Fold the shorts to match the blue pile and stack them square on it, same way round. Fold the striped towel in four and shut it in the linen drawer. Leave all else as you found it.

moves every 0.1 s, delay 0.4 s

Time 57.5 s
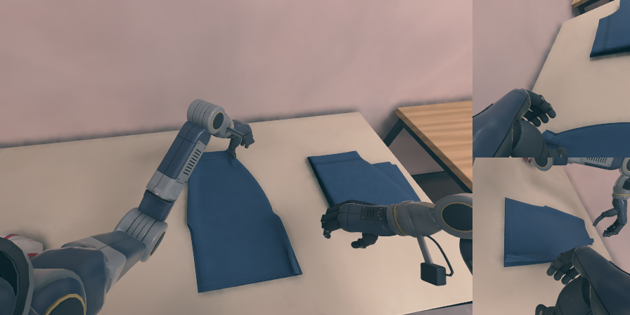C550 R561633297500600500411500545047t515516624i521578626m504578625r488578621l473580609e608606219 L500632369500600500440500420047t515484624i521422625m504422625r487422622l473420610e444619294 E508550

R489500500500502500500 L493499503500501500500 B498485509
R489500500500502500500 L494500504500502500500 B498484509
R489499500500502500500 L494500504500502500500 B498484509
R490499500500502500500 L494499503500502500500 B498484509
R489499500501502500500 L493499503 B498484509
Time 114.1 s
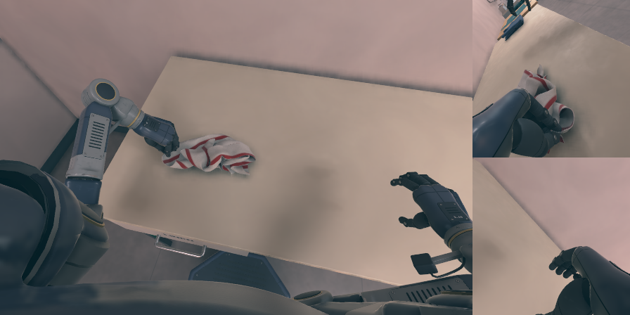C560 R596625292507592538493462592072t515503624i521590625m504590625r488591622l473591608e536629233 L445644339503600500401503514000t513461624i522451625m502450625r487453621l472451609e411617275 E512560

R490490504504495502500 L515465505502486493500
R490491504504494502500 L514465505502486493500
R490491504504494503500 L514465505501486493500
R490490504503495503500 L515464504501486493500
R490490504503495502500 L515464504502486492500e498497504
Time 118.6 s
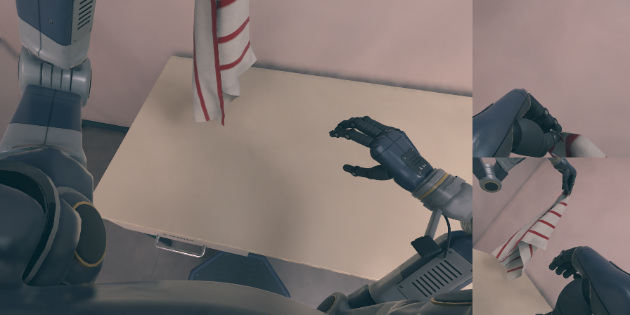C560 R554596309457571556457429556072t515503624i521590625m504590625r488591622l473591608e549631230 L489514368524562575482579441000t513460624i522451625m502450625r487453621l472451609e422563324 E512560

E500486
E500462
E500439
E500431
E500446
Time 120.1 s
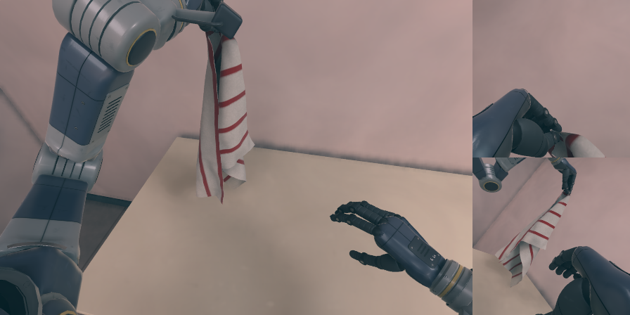C542 R554603304457571556457429556072t515503624i521590625m504590625r488591622l473591608e549637226 L489520364524562575482579441000t513460624i522451625m502450625r487453621l472451609e422569320 E512542

hold
hold
hold
hold
hold
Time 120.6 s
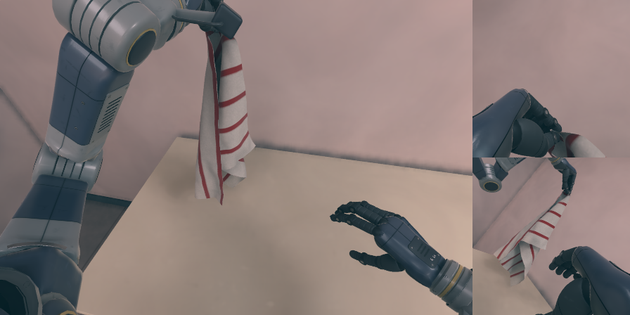C542 R554603304457571556457429556072t515503624i521590625m504590625r488591622l473591608e549637226 L489520364524562575482579441000t513460624i522451625m502450625r487453621l472451609e422569320 E512542

hold
hold
hold
hold
hold
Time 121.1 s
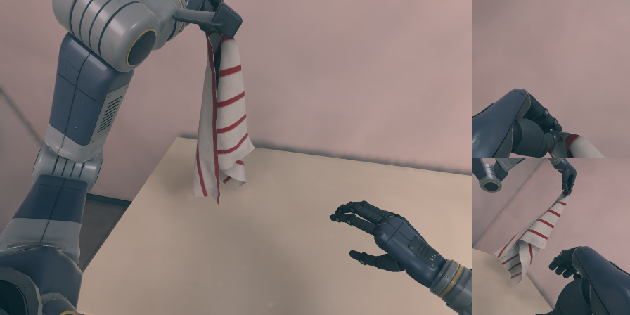C542 R554603304457571556457429556072t515503624i521590625m504590625r488591622l473591608e549637226 L489520364524562575482579441000t513460624i522451625m502450625r487453621l472451609e422569320 E512542

hold
hold
hold
hold
hold
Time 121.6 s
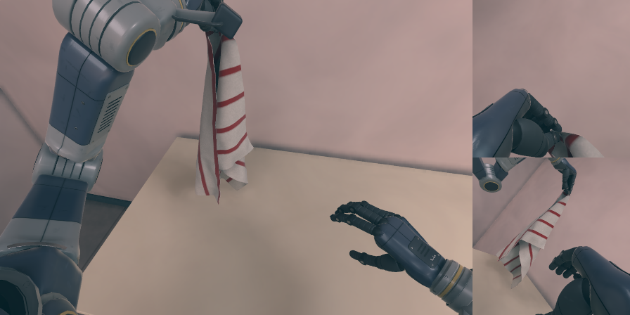C542 R554603304457571556457429556072t515503624i521590625m504590625r488591622l473591608e549637226 L489520364524562575482579441000t513460624i522451625m502450625r487453621l472451609e422569320 E512542

hold
hold
hold
hold
hold
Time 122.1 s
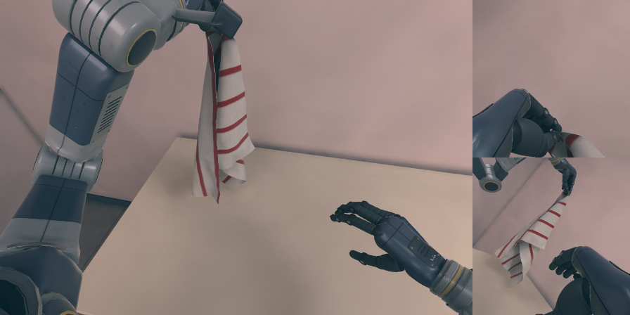C542 R554603304457571556457429556072t515503624i521590625m504590625r488591622l473591608e549637226 L489520364524562575482579441000t513460624i522451625m502450625r487453621l472451609e422569320 E512542

hold
hold
hold
hold
hold
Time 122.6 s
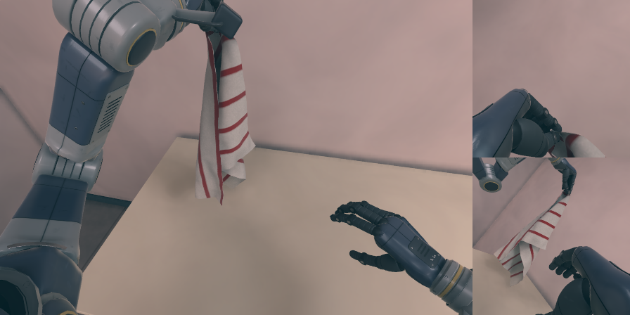C542 R554603304457571556457429556072t515503624i521590625m504590625r488591622l473591608e549637226 L489520364524562575482579441000t513460624i522451625m502450625r487453621l472451609e422569320 E512542

hold
hold
hold
hold
hold
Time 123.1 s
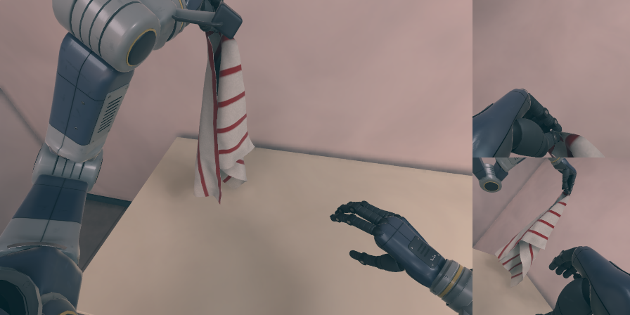C542 R554603304457571556457429556072t515503624i521590625m504590625r488591622l473591608e549637226 L489520364524562575482579441000t513460624i522451625m502450625r487453621l472451609e422569320 E512542

hold
hold
R499499501499500501500t500507500i500494500m500493500r500494500l500494501
R498498503497500503500t500501500i500499500m500499500l500496501 L500499499500502500500
R498497505496501504500t501512500i500494500m500497500r500494500l500496500 L500499499500503500500
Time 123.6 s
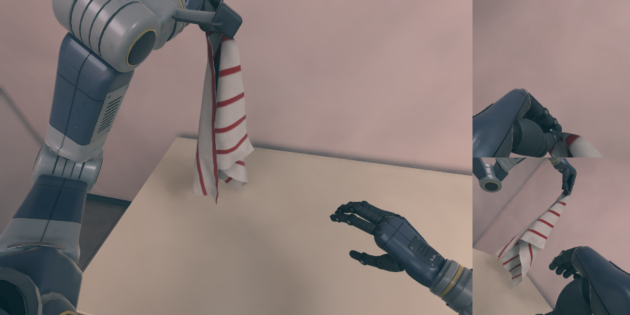C542 R554603304457571556457429556072t515503624i521590625m504590625r488591622l473591608e549637226 L489520364524562575482579441000t513460624i522451625m502450625r487453621l472451609e422569320 E512542

R498497506495501505500t500502500i500497500m500497500r500498500l499503499 L499499499500503500500
R497498506495501505500t500504500i500495500m500495500r500495500l499502499 L499500499501503500500
R497498506495501505500t500503500i500495500m500495500l499503498 L499500499500503500500
R497497506495501505500i500495500m500495500r500496500l499503498 L499499498500504500500
R497497507494501506500t501512499i500494500l499499498 L499499498500504500500
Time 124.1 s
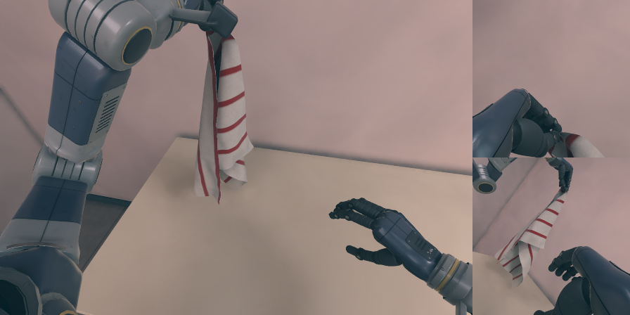C542 R552602307453571552461431561059t515512625i521585625m504586625r488585622l474583611e553637226 L489520364526562574480579442000t513460624i522451625m502450625r487453621l472451609e421570320 E512542

R497497508494501506500t502527495i500486498m500493499 L500499499500504500500
R497496508494501506500t500499500i501500500m500499500l500498499 L500499499500505500500
R496496508493501507500t499490501l500501499 L499499499500505500500
R496497508493501507500i500507501 L499499499501505500500
R496496509493501508500 L499499499501505500500
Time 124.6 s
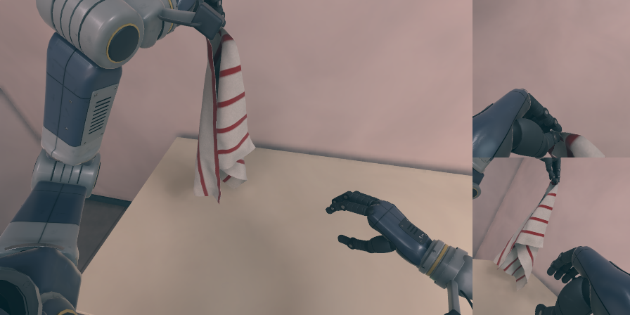C542 R551601311446572545469434569037t516525623i521575625m504578625r488580622l473581610e559637228 L489520364532562572475579443000t513460624i522451625m502450625r487453621l472451609e420572319 E512542

R496496510492501508500 L499499499500505499500
R496496510492501508500e517496504 L499500499500505500500
R496497510492501508500 L500500499500505500500
R496497510492502508500 L500499498500506500500
R495496510492502508500 L499499498500506500500
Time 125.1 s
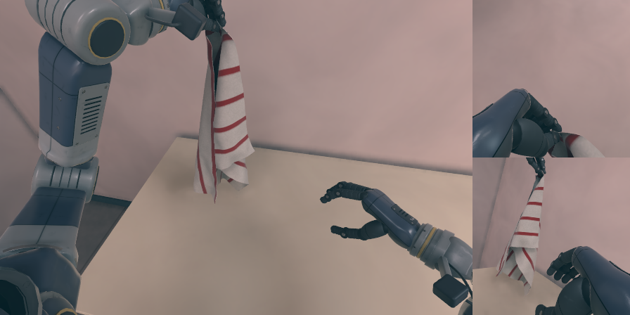C542 R548599316437569535479441578048t515515624i521579626m504579625r488580622l473582609e566636231 L489520364539561569470579446000t513460624i522451625m502450625r487453621l472451609e419575318 E512542

R495496511492501508500 L499499499500506500500
R495496511492501508500 L499500499500506500500
R495496511491501509500 L499500500500506500500
R496496511491502509500 L499499499500506500500
R496496511491502509500 L500499499500506500500
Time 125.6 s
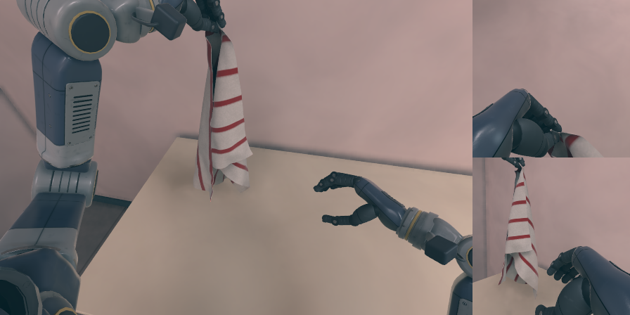C542 R545597322427564526489452587049t515515624i521579626m504579625r488580622l473582609e574634234 L489521364546562564464579450000t513460624i522452625m502450625r487453621l472451609e418578317 E512542

R495497510491501508500 L499499499500506500500
R495496510492501508500 L499499499501506499500
R495496511492502509500 L499499499501506499500e498503498
R495497510492502509500 L500499499500506500500
R496497510492501508500 L499499498500506500500t508460477
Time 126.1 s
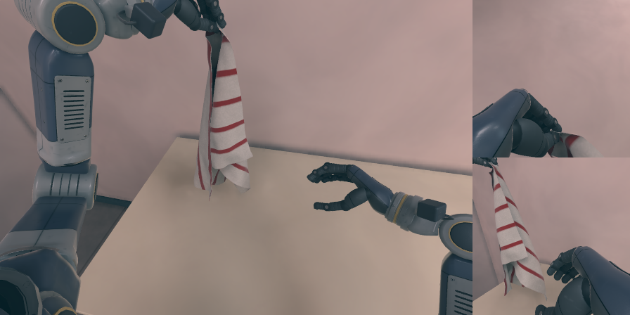C542 R542595328418555517498467594049t515515624i521579626m504579625r488580622l473582609e579631240 L489521364552562558459579454000t513460624i522452625m502450625r487453621l472451609e418580316 E512542

R496496510492501508500 L500499498500506500500
R496497510491501508500 L500499499500505500500m504513493
R495497509492501508500 L500499499500505500500
R495497509492501508500 L500500499500505500500
R496497509493502507500 L499500499500505500500
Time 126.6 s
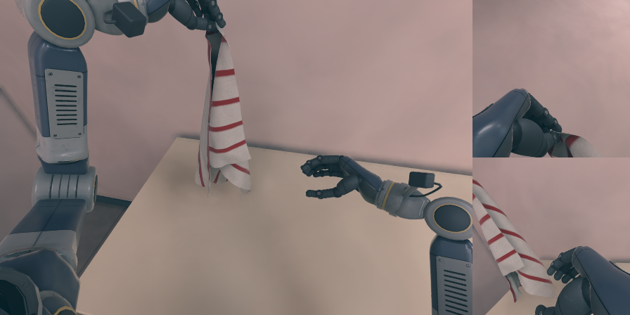C542 R539593334410543511504483598049t515515624i521579626m504579625r488580622l473582609e582629245 L489521364559561552454579459000t512460624i522452625m502450626r487453621l472451609e417581316 E512542

R496497508493502507500 L499499499500505500500
R496497508493501507500 L500499499500505500500
R496497508493501507500 L500499499500505500500
R496497507494501506500 L500499499500504500500
R496498506494501506500 L500499499500504500500
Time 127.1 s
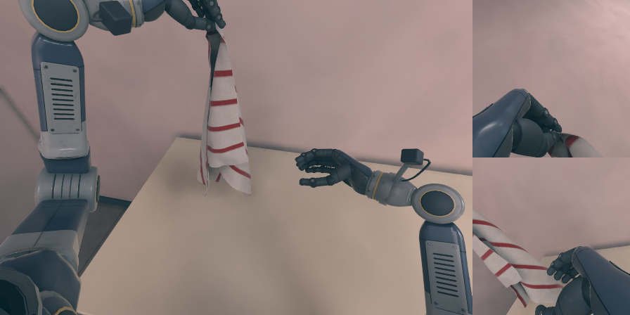C542 R537591340405531508508499600049t515515624i521579626m504579625r488580622l473582609e583627249 L489521364564561547451579464000t512460624i522452625m501450626r487453621l472451609e418581316 E512542

R497498506494501505500 L500499498500504500500
R497498506495501505500 L499499499501504500500
R497498505495501505500 L500499499501503500500
R497498505495501505500 L500500499500503500500
R498498504496501504500e504496504 L500500498500503500500
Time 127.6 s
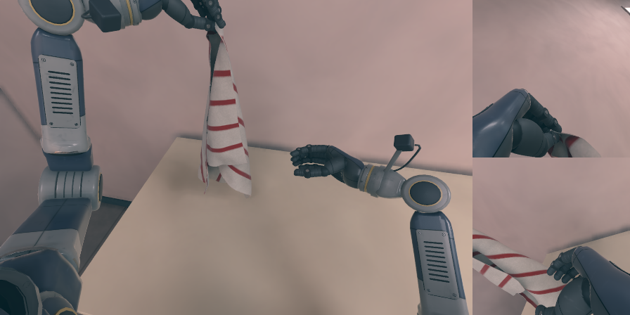C542 R534589344402521506509513599049t515515624i521579626m504579625r488580622l473582609e584625253 L489521364567562541448579468000t512460624i522452625m501450626r487453621l472451609e419581316 E512542

R498498503497500503500 L500499499500503500500
R499498501498500502500
hold
R500500499
hold
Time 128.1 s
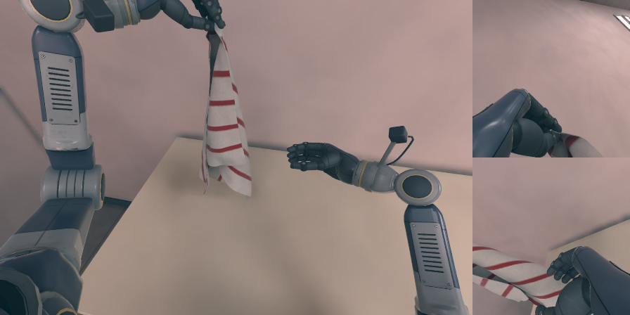C542 R533588347401513506509522597049t515515624i521579626m504579625r488580622l473582609e585624255 L489521364570561537446579471000t512460624i522452625m501450626r487453621l472451609e420581317 E512542

hold
hold
hold
hold
hold
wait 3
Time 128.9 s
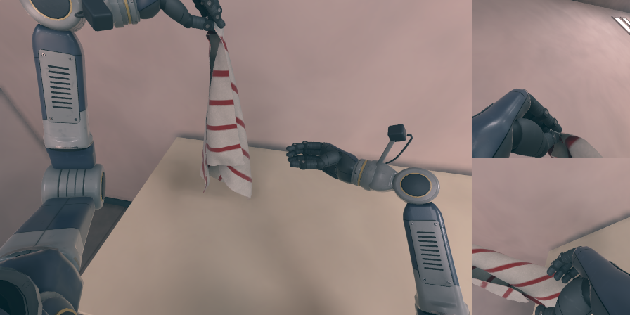C542 R533588348401512506509522597049t515515624i521579626m504579625r488580622l473582609e585624255 L489521364570561537446579471000t512460624i522452625m501450626r487453621l472451609e420581317 E512542

hold
hold
L500499498
hold
hold
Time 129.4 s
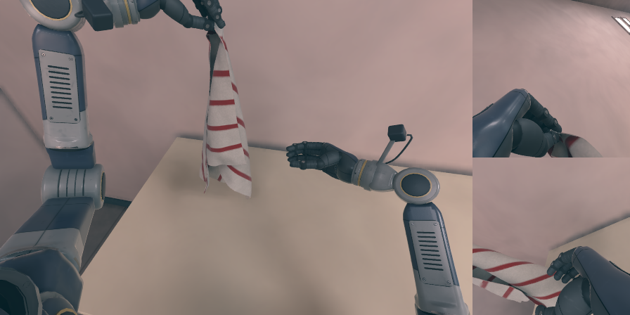C542 R533588348401513506509522597049t515515624i521579626m504579625r488580622l473582609e585624255 L489521364570561537446579471000t512460624i522452625m501450626r487453621l472451609e420581317 E512542

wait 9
R488500500t500506500i500494500m500495500r500495500l500494500
R476500501
R470500501t500506500i500494500m500495500r500494500l500494500
R471501501t500504499m500499500r500496500
R472501501t501512498i500494499m500497500
R472500501t500502500i500498500m500499500
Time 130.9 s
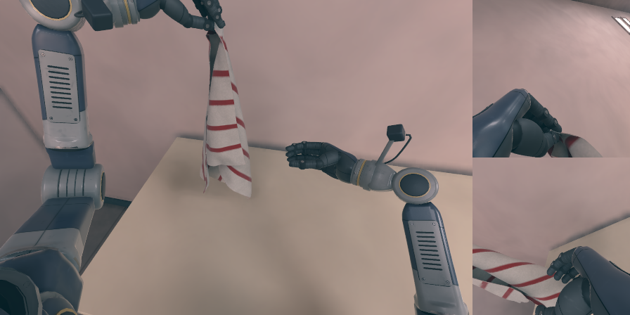C542 R529589348401513506508522597043t515518624i521575626m504576625r488578622l473578609e583624256 L489521364570562537446579471000t512460624i522452625m501450626r487453621l472451609e420581317 E512542

R472500501t500497501i500501500m500499500
R474501501
R479501500i500502500
R485501499
R488501499e500498503
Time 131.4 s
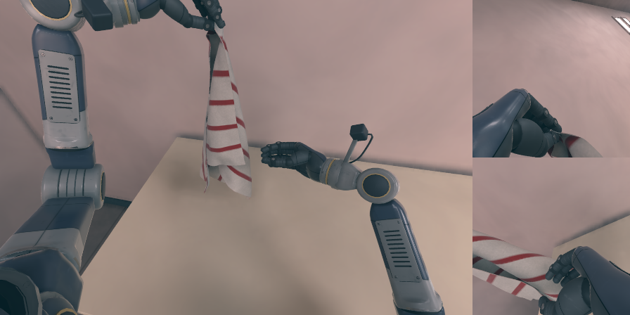C542 R513589349401513506508522597029t515527624i521569625m504572625r488573622l473574609e579624260 L489521364570561537446579471000t512460624i522452625m501450626r487453621l472451609e420581317 E512542

R489500499
R490501499
R489501499
R488501499
R489500499
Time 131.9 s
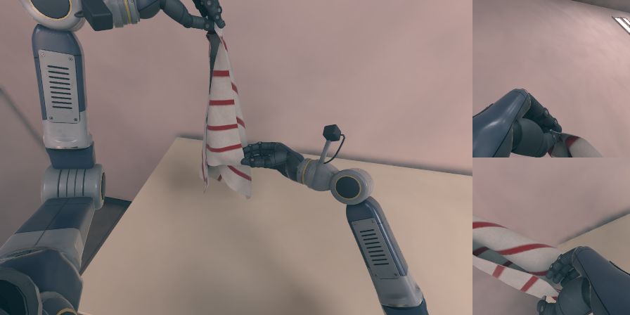C542 R503590350401513506508522597035t515522625i521571625m504572625r488573622l473574609e577624262 L489521364570561537446579471000t512460624i522452625m501450626r487453621l472451609e421581317 E512542

R493500498
hold
hold
hold
R501499499
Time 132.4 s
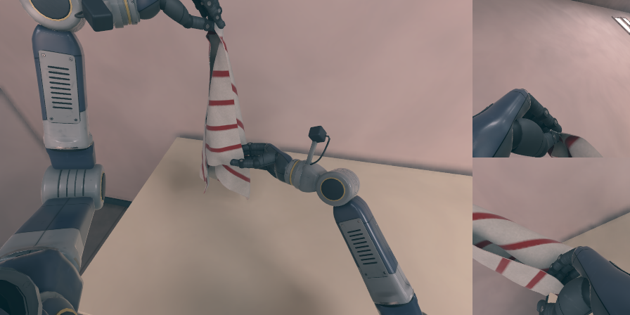C542 R497591350401513506508522597035t515522625i521572625m504572625r488573622l473574609e576624263 L489521364570561537446579471000t512460624i522452625m501450626r487453621l472451609e421581317 E512542

hold
hold
hold
hold
hold
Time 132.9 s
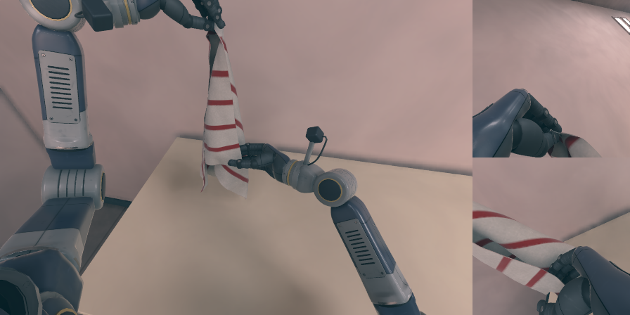C542 R497591350401512506509522597035t515522625i521572625m504572625r488573622l473574609e575624263 L489521364570561537446579471000t512460624i522452625m501450626r487453621l472451609e421581317 E512542

hold
hold
hold
hold
hold
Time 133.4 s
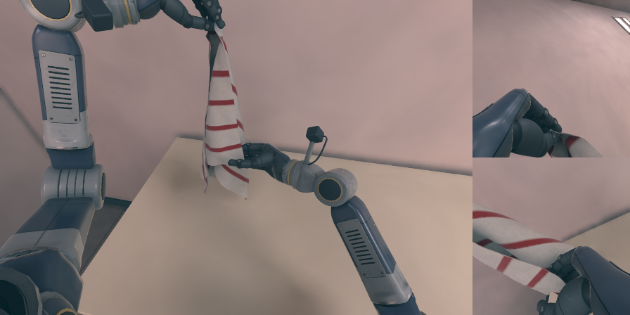C542 R497591350401513506509522597035t515522625i521572625m504572625r488573622l473574609e575624263 L489521364570561537446579471000t512460624i522452625m501450626r487453621l472451609e421581317 E512542

hold
hold
hold
hold
hold
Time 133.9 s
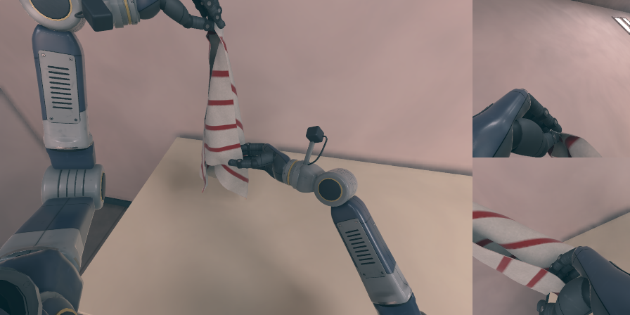C542 R497591350401513506509522597035t515522625i521572625m504572625r488573622l473574609e575624263 L489521364570561537446579471000t512460624i522452625m501450626r487453621l472451609e421581317 E512542

Rt500506500i500495500m500495500r500494500l500495500
hold
Rt500506500i500495500m500495500r500494500l500495500
Rt500505500i500495500m500495500r500494500l500495500
Rt500505500i500495500m500495500r500494500l500495500
Rt500504500i500495500m500495500r500494499l500495500
Rt500505500i500494500m500495500r500494499l500495500
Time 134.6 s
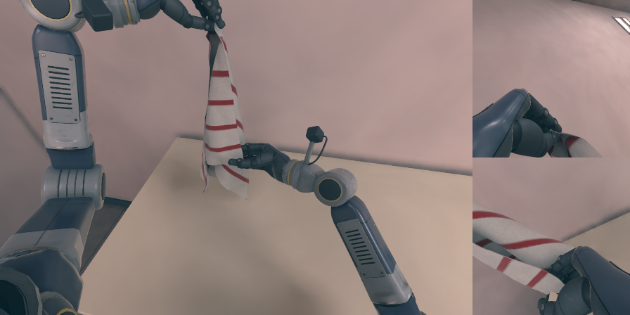C542 R497591350401513506509522597025t515527625i521567625m504568625r488567622l473570609e575624263 L489521364570561537446579471000t512460624i522452625m501450626r487453621l472451609e421581317 E512542

Rt500505500i500494500m500495500r500494500l500495500
Rt500505500i500494500m500495500l500495500
Rt499505500i500494500m500495500r500495500l500495500
Rt499505500i500494500m500495500r500495500l500495500
Rt500505500i500494499m500495500r500495500l500495500
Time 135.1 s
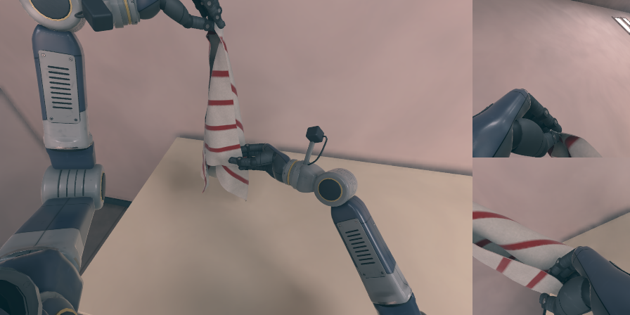C542 R497591350401513506509522597011t516534625i521559626m504560625r488558621l472562609e575624263 L489521364570561537446579471000t512460624i522452625m501450626r487453621l472451609e421581317 E512542

Rt500506500i500493498m500495500r500495500l500495500
Rt500507499m500495500r500496500l500495500
Rt501509498i500496499m500498499l500495500
Rt502523491i498487495m501494497
Rt505537481i497479490m501490494
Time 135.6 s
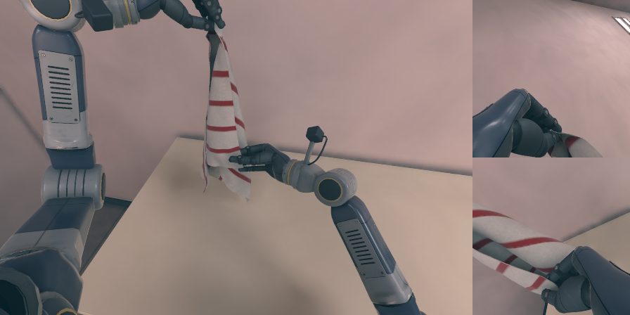C542 R497591350401513506509522597000t515540625i521552626m504552625r488550622l472554609e575624263 L489521364570561537446579471000t512460624i522452625m501450626r487453621l472451609e421581317 E512542

Rt506543474i497474487m501487493
hold
hold
Ri496475487m497488493
hold
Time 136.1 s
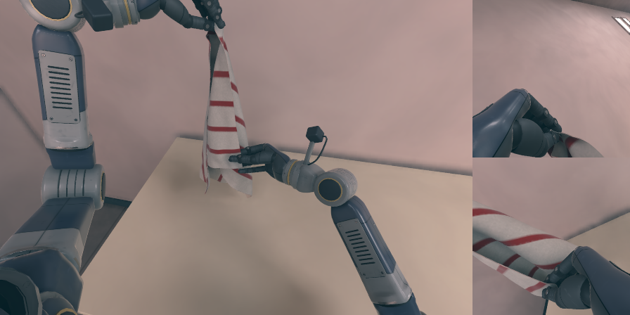C542 R497591350401513506509522597000t515543625i521551626m504551626r488547622l472549609e575624263 L489521364570561537446579471000t512460624i522452625m501450626r487453621l472451609e421581317 E512542

hold
hold
hold
hold
hold
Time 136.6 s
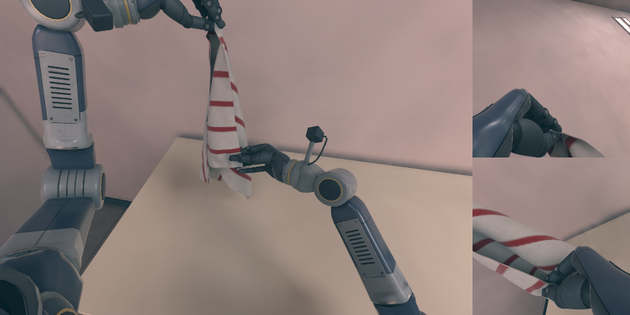C542 R497591350401513506509522597000t516543625i522551626m507551626r488547622l472549609e575624263 L489521364570561537446579471000t512460624i522452625m501450626r487453621l472451609e421581317 E512542

hold
hold
hold
hold
hold
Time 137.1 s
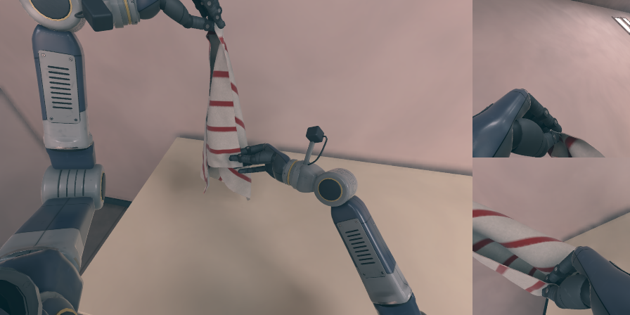C542 R497591350401513506509522597000t516543625i522551626m507551626r488547622l472549609e575624263 L489521364570561537446579471000t512460624i522452625m501450626r487453621l472451609e421581317 E512542

hold
hold
hold
hold
hold
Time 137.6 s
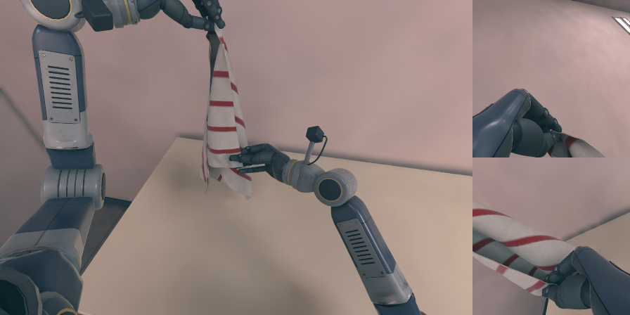C542 R497591350401513506509522597000t516543625i522551626m507551626r488547622l472549609e575624263 L489521364570561537446579471000t512460624i522452625m501450626r487453621l472451609e421581317 E512542

R510499496503502494500 L500501497500497500500
R519498494506504489500 L500503497500494500500
R524497492508504487500 L501504496500494500500
R525496491508504486500 L501504496500494500500
R527494492508504486500 L501504497500493500500
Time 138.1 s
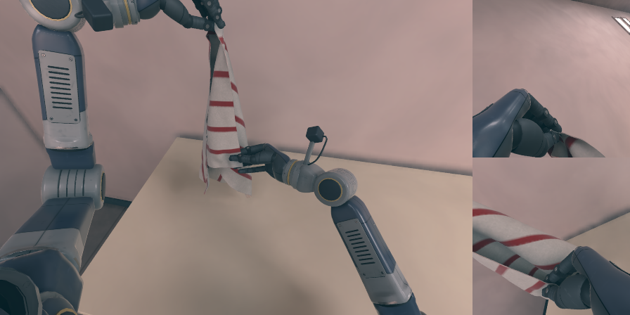C542 R499591350402516507510520597000t516543625i522551626m507551626r488547622l472549609e576624263 L489521364569562538446579470000t512460624i522452625m501450626r487453621l472451609e420582316 E512542

R528492493507504486500e515494498 L500504498500493501500
R530490493507504486500e517493499 L500504497499494501500
R531488492508504486500e516493499 L500504497499494500500e494501497
R531485492508504486500e516491499 L501503497500493500500
R531484493507504486500 L500503496500493501500
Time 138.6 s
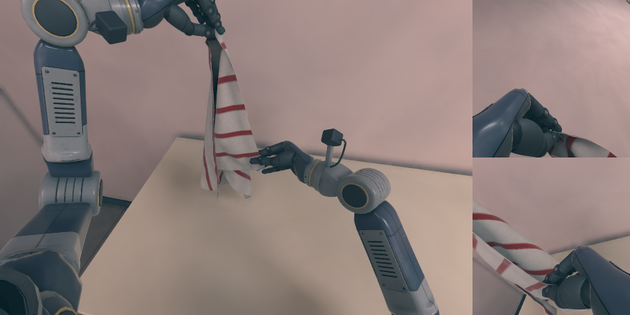C542 R513589347410539519521502598000t515544625i522551626m506551626r488547622l472549609e582623260 L488524363563562546450579464000t512460624i522452625m501450626r487453621l472451609e418584315 E512542

R531481493507504486500 L500503496500494500500
R530479494507504486500 L500504497500494500500
R529477495507504486500 L500504498500493501500
R527475495508503486500 L500504498500493501500
R526473496508504486500 L500503497500494500500
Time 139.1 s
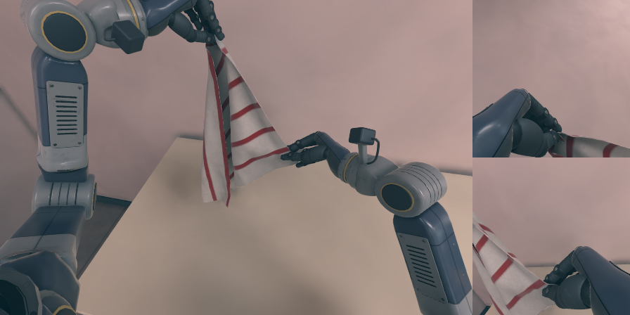C542 R531582344425557532527482595000t515544625i522551626m506551625r488547622l472549609e591618260 L488526363557562553455578457000t512460624i522452625m501450626r487453621l472451609e416585314 E512542

R524472496508504487500e520476505 L500504497500494500500
R522471497507504487500 L500504497500493500500
R520470498507504486500 L500503497500493500500
R517470499508504486500 L499503497500494501500
R515470499508504486500 L499503497499494501500
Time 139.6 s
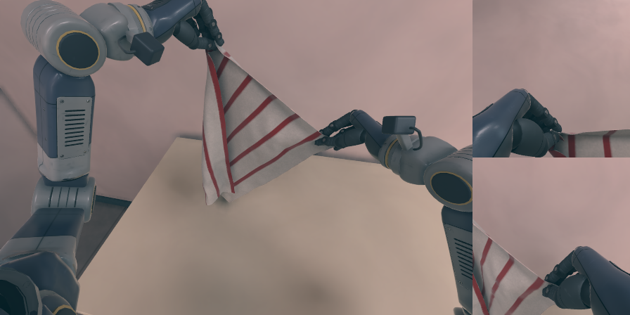C542 R546568342445569547526461588000t515544624i522551626m506551626r488547622l472549609e601607262 L488529362550563560460578452000t512460624i522451625m501450626r487453621l472451609e415586313 E512542

R512471499507504486500 L499503497500493500500
R510472500508504486500 L499503497500493500500
R508473500508504486500e509474504 L499504498500493500500t508460477m504514493
R506474500508505486500 L499504498500493501500
R504476501508505486500 L499504498499493501500
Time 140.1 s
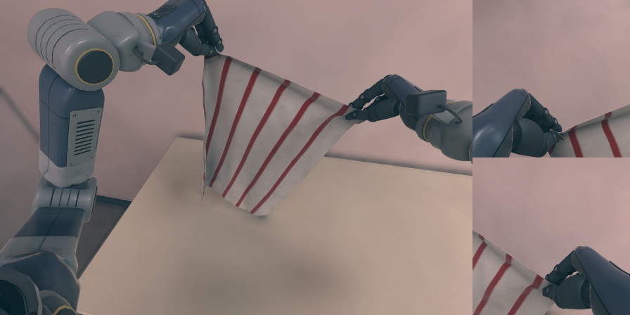C542 R556552343468573560520444580000t515544624i522551626m506552626r488547622l472549609e609592267 L487531361542563565466577446000t513459624i522451625m501450626r487453621l472451609e416585314 E512542

R502478501507504487500 L498503498499493500500t508460477
R501481501507504486500 L498503498500493500500m503515492
R500484501507504487500 L498504498500494501500
R501490500505502492500 L498502498500496501500
R501496499502501497500 Lm502517490
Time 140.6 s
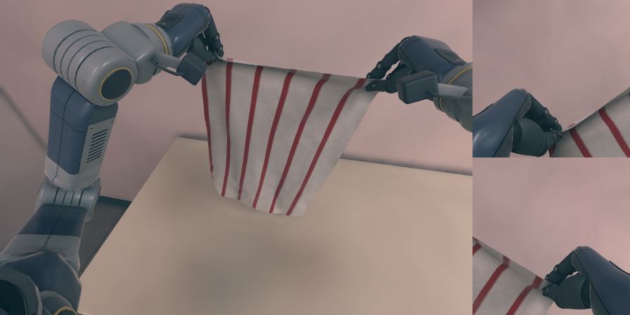C542 R559539344492569572509429570000t515545624i523551626m506552626r488547622l472549609e612579270 L487533361533564569473577442000t513458624i522450625m502449627r487453621l472451609e417584315 E512542

hold
hold
hold
hold
hold
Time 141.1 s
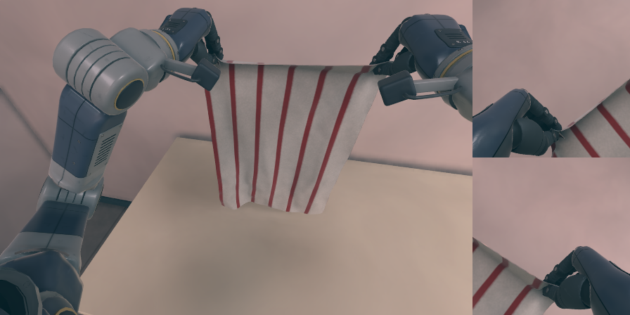C542 R560534345503564577502423564000t515545624i523551626m506552626r488547622l472549609e612575271 L487534361529564571476577441000t513457623i522450626m503448628r487453621l472451609e418584315 E512542

hold
hold
hold
hold
hold
